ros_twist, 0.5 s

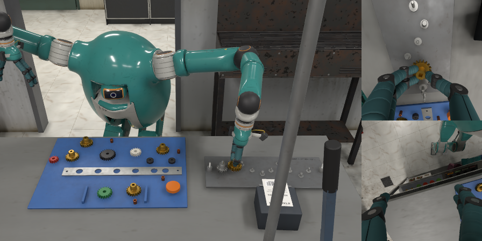R 301 -319 211, 0 0 -100, 0 100 0, 126, tips 0 -75 146, 12 74 147, -12 74 147. L 400 567 65, 1 -9 -100, 100 7 0, 11, tips 0 15 145, 12 -14 146, -12 -13 146. Base. Camera 1402 625 902, -80 -20 -56, -24 97 0

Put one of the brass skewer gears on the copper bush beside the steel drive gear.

right_twist: {linear: {x: 0.000, y: 0.000, z: 0.000}, angular: {x: 0.00, y: 0.00, z: 0.00}}
right_gripper: {position: 0.126}
right_thumb: {thumb_x: 0.000, thumb_y: 0.000, thumb_z: 0.000}
right_index: {index_x: 0.000, index_y: 0.000, index_z: 0.000}
right_middle: {middle_x: 0.000, middle_y: 0.000, middle_z: 0.000}
left_twist: {linear: {x: 0.002, y: -0.010, z: -0.013}, angular: {x: 0.20, y: 0.05, z: 0.00}}
left_gripper: {position: 0.000}
left_thumb: {thumb_x: 0.000, thumb_y: 0.002, thumb_z: 0.002}
left_index: {index_x: 0.000, index_y: 0.000, index_z: 0.000}
left_middle: {middle_x: 0.000, middle_y: 0.000, middle_z: 0.000}
cmd_vel: {linear: {x: 0.000, y: 0.000}, angular: {z: 0.000}}
